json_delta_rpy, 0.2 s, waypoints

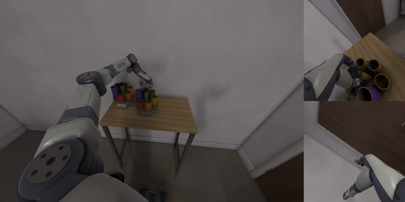R 537 -245 412, 88 47 10, 46 -88 5, 96, tips 15 -12 123, 21 106 124, 4 106 125, -13 107 122, -28 104 102. L 600 530 199, -1 1 -100, -59 81 2, 28, tips 15 -25 125, 24 -67 125, 6 -67 125, -10 -42 56, -22 -41 51. Head 41 37. Camera 117 56 586, 61 52 -60, 65 -76 0

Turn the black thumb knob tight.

{"right": {"position": {"x": -0.5, "y": 0.6, "z": 0.4}, "rotation": {"roll": 0.0, "pitch": 0.0, "yaw": -0.1}}, "left": {"position": {"x": -0.6, "y": 0.0, "z": -0.1}, "rotation": {"roll": -0.5, "pitch": -0.3, "yaw": 21.4}, "grip": 0.37, "thumb": {"thumb_x": 1.2, "thumb_y": 3.5, "thumb_z": 0.0}, "index": {"index_x": -0.1, "index_y": -3.6, "index_z": -0.1}, "middle": {"middle_x": -0.9, "middle_y": -4.8, "middle_z": 0.0}, "ring": {"ring_x": -0.1, "ring_y": -0.2, "ring_z": -0.2}, "little": {"little_x": 0.3, "little_y": 0.0, "little_z": 0.0}}}
